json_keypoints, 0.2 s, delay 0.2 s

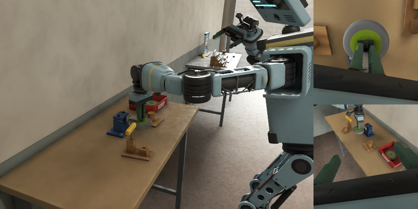R 385 -55 416, 37 83 -41, 92 -27 28, 110. L 543 443 108, 0 0 -100, 4 100 0, 12. Base. Camera -107 1252 593, 53 -76 -38, -81 -58 3
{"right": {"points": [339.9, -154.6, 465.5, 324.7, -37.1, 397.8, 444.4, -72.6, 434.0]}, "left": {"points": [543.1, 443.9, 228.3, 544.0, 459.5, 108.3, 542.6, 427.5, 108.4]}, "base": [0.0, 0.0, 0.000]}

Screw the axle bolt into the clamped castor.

{"right": {"points": [339.8, -154.5, 465.4, 324.6, -37.0, 397.6, 444.3, -72.5, 433.9]}, "left": {"points": [543.1, 443.8, 228.3, 540.2, 466.8, 108.2, 546.3, 420.1, 108.4]}, "base": [0.1, 0.1, 0.000]}
